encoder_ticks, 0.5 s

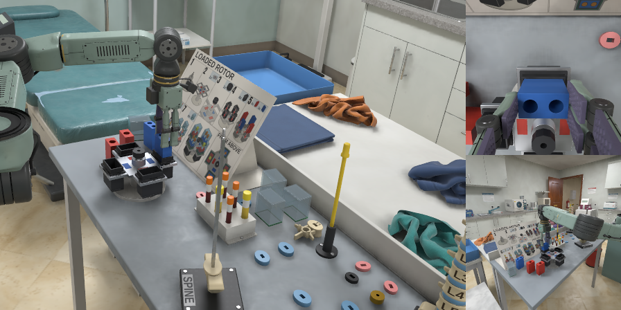R joints -83 104 82 100 75 96 -23, 652 256 143, -1 0 -100, 7 -100 -1, 48. Torso joints 618. Base. Camera 165 -917 788, 45 75 -48, 88 -47 8
1109,3229,2982,3187,2901,3138,1786,48,618,0,0,2048

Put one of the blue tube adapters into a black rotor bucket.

1106,3202,3015,3207,2933,3107,1779,40,618,0,0,2048
